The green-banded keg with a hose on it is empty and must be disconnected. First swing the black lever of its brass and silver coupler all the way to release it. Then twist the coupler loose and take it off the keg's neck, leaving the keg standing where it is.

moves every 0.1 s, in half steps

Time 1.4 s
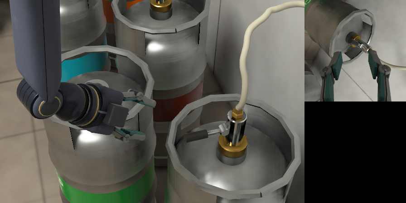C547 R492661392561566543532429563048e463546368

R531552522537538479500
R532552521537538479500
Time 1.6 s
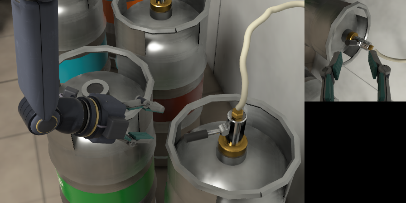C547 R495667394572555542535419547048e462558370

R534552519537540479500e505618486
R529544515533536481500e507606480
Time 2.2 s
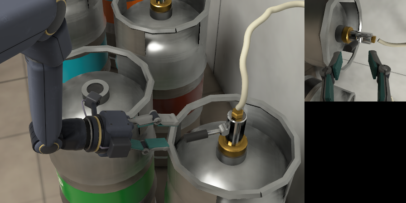C547 R502676397588536532531407519048e461583366

R500500500500500500500
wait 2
R512506505503502500500
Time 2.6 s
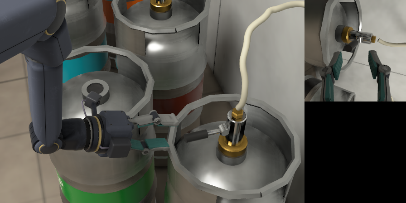C547 R502676397588536532531407519048e461583366

R530516508505506497500
R546524511507508495500
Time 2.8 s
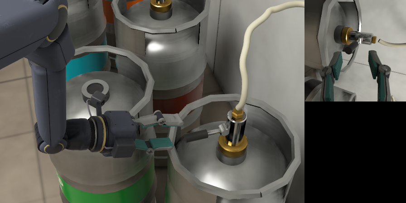C547 R505678398589534531531406516048e462586365

R555524514510510495500
R550520512508510497500
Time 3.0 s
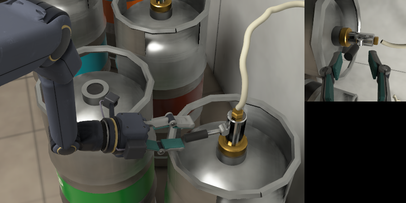C547 R511681399591531528529405512048e462591362

R536514508505506497500
R520508504504502498500
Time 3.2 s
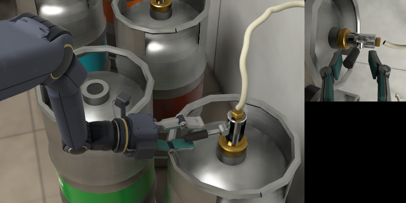C547 R515682400592529526528404509048e462595360

R509502502
hold
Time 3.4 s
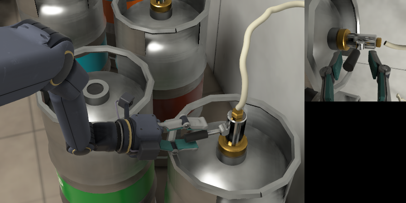C547 R516683401592529526528404508048e462596359

R500500500500500500460
R500500500500500500460
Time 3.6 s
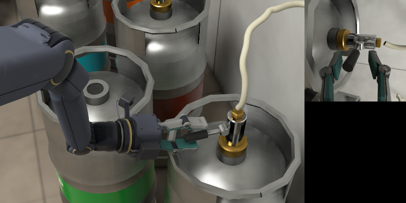C547 R516683401592529526528404508048e462596359

R500500500500500500460
hold
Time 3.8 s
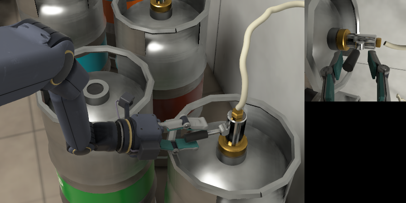C547 R516683401592529526528404508043e462596359

R500500500500500500460
R500498500500500500464
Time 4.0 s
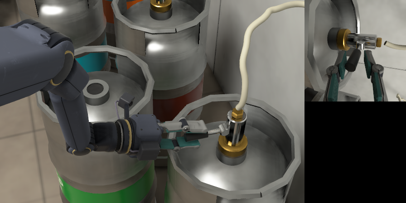C547 R516683401592529526528404508028e462596359

hold
hold
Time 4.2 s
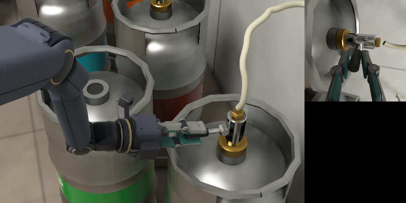C547 R516682401592528526527404508022e462596360

R500504500
hold
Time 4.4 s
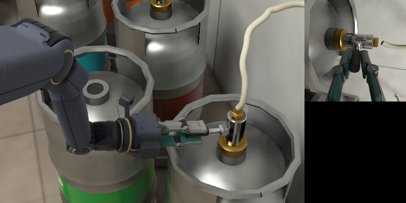C547 R516681401593527526526404507019e462596360

hold
R497508500497500513500
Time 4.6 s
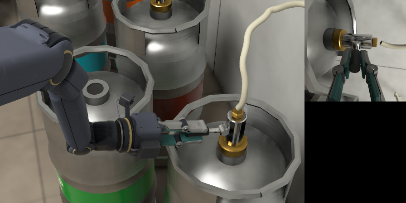C547 R517681401593526526525403507018e462596359

R500500500493500523500
R502496501491500532500
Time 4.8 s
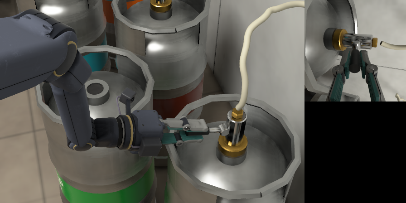C547 R517680401591532526531405508017e465591361

R502492501490500536500
R503492500488500538500
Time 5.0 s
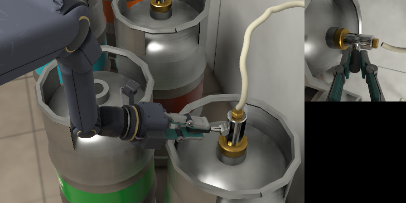C547 R517678401587543524542410511017e470583362

R504492501490500539500
R504492501490500539500
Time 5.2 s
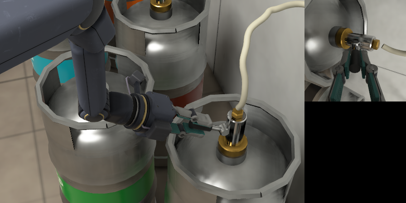C547 R518676401580555523553417515017e475575362

R504494501490500539500
R506494500488500538500
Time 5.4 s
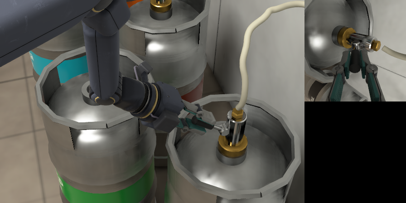C547 R520674402572567520564425518017e479568360

R507496501488500538500
R507498501490500539500
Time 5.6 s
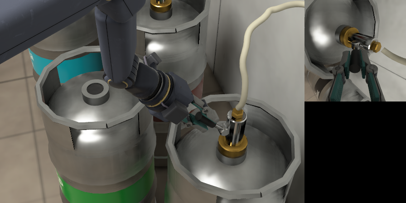C547 R521673402562576517573435521017e483563358

R510500501491500537500
R507502501494500532500
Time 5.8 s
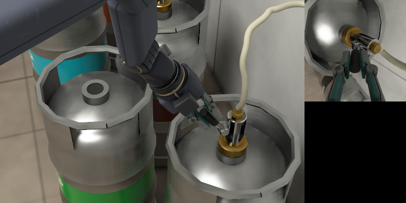C547 R523672403552585514581447523017e487561355

R503506500494500524500
R500508500497500516500
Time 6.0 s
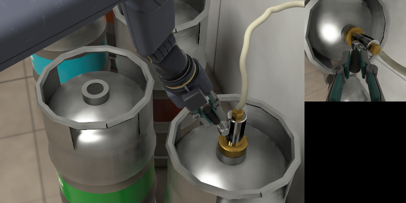C547 R524671403545589512585454524017e489560353

hold
hold
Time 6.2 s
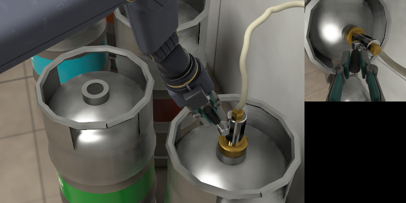C547 R524671403544589512586454524018e489560352

R498508499499498504500
R500500500500498497500
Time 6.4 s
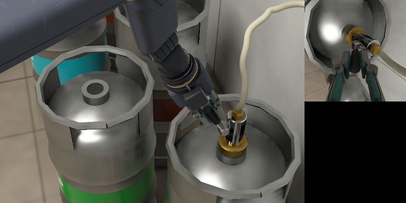C547 R524671403545589512585454524017e489560353

R502494501504498490500e484488515
R502488501502500491500
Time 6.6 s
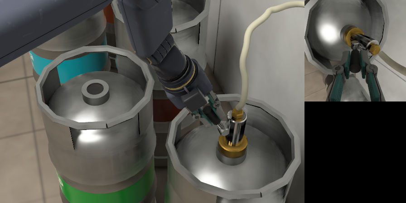C547 R524671403547587514584451524017e488560354

R502486501501500496500
R501486498500494500500
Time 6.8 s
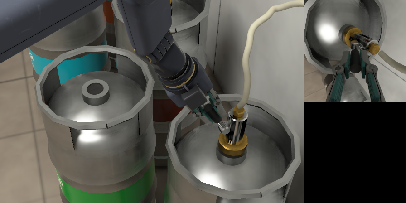C547 R524670403548587514583450524017e487558354

R500494494499486502500
R505496491499476502500
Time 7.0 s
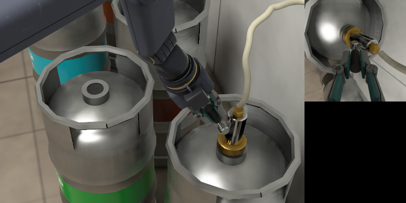C547 R524669402545588517582452530017e488557354

R509498489499468502500
R512498489499464502500
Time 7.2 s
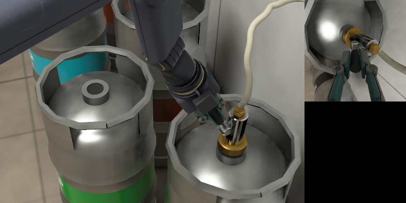C547 R525670401541588522578453541017e490556352

R506496490499462502500
R509494489498462499500
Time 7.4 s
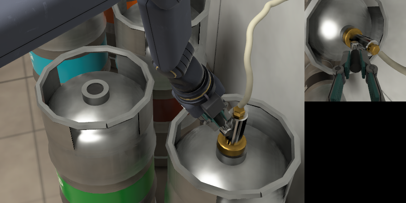C547 R526669399537589528571454552017e493554349

R508496491498462499500
R508498491498462499500
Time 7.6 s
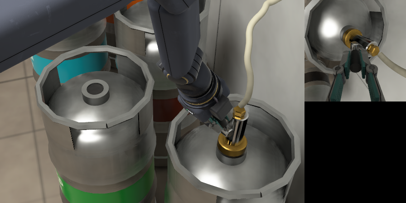C547 R527669398533589532563454563017e495553347

R507498492500462497500
R507498492501460498500
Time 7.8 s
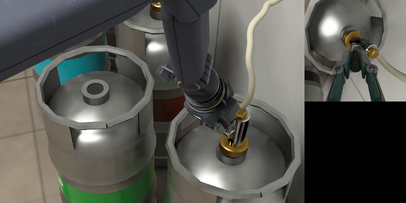C547 R528669397528589537553454571017e497554343

R507498495500464500500
R506490502495486503500
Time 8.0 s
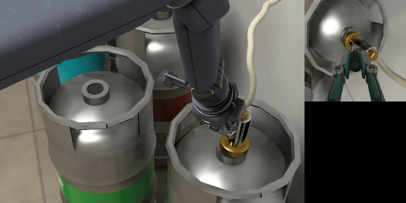C547 R528669397523589539545455577017e500554341

R502482513488508508500
R497476521486522507500
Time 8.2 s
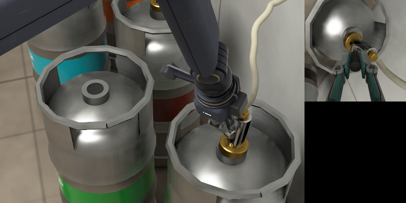C547 R528667398520592532551462577017e492551350

R489472528488530505500
R479476524489534506500
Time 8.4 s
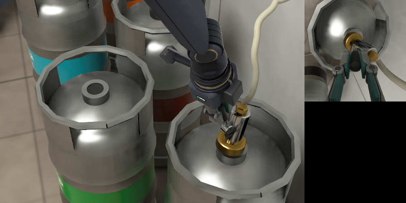C547 R526665401521595525561468572017e479551361

R472482520492536506500
R464490516496536502500
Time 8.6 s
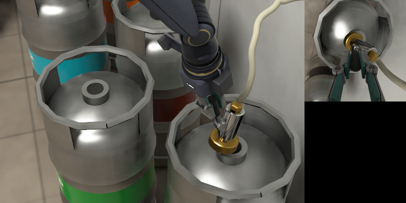C547 R523663403521596518572472564017e469553367

R460496510501534498500
R461502508501534498500
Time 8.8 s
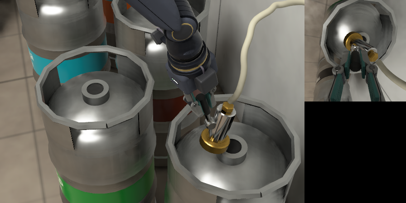C547 R518664403524596516580471553017e462553370

R466504508501536498500e453514517
R472504510501534498500e465514512
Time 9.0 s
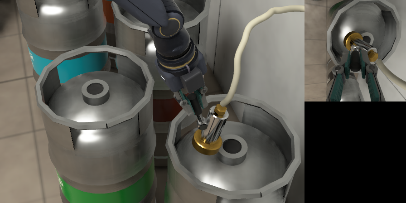C547 R514664404526596512586471542017e456555372

R481504507501532498500e472516507
R488504508501532498500e482518505
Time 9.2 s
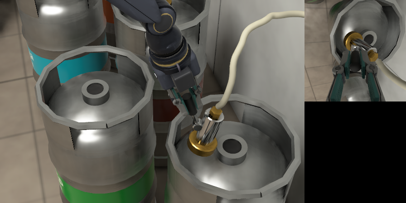C547 R513665405527596509591471531017e453557373

R493504508501530498500e493516502
R499500504501520498500e499510502
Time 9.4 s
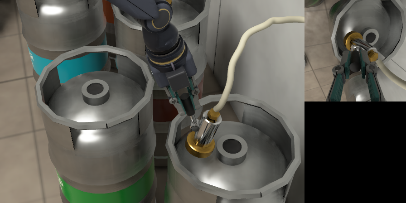C547 R512666406528596506593471521017e452558373

hold
hold
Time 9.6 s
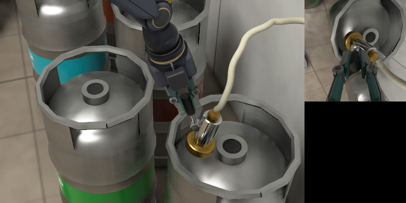C547 R512666406528596506594471520017e452559373

hold
R498506514500514500500e501522498
